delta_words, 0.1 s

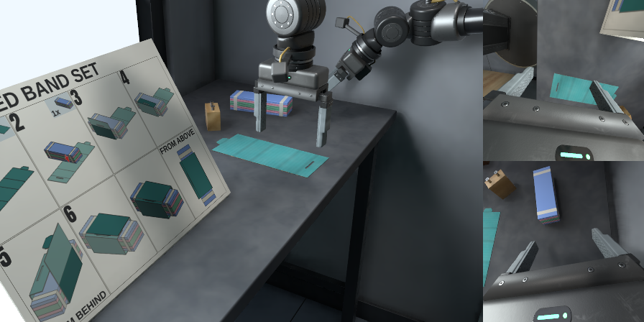R 199 399 1181, -63 74 23, 34 0 94, 105. L 85 360 822, 0 100 0, -84 0 55, 110. Base. Camera 467, 0 45 89, 100 0 0

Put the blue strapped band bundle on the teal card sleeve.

R right 0 L right 0 B500500500
